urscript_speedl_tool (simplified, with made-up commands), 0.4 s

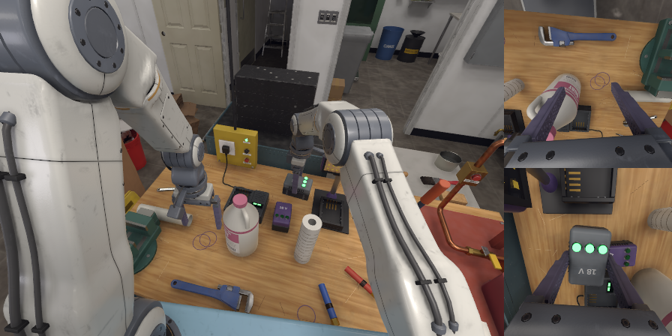R 160 616 577, 4 100 -2, -37 0 -93, 60. L -132 532 357, 0 100 0, -99 0 12, 80. Camera 752, 0 68 73, 100 0 0

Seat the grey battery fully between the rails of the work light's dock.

right: speedl(in_tool([0.131, 0.015, 0.005, -0.08, 0.01, 1.25]), a=5)
right: rq_move(96)
left: speedl(in_tool([0.000, 0.000, 0.000, 0.00, 0.00, 0.00]), a=5)
left: rq_move(0)
